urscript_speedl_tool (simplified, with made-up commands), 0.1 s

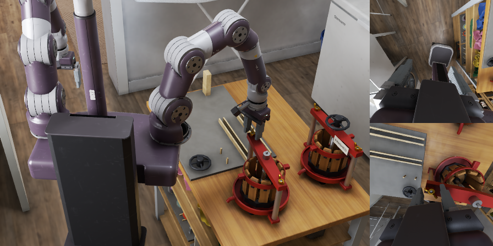R 252 1189 1372, 0 100 1, 67 0 -74, 43. L -430 1068 1504, 0 100 0, 100 0 -7, 94. Base. Camera 1408, 0 64 77, 100 -1 0

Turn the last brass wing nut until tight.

right: speedl(in_tool([-0.008, 0.000, 0.001, 0.00, 0.00, 0.00]), a=5)
right: rq_move(246)
left: speedl(in_tool([0.000, 0.000, 0.000, 0.00, 0.00, 0.00]), a=5)
left: rq_move(0)
set_base([0.000, 0.000, 0.00])
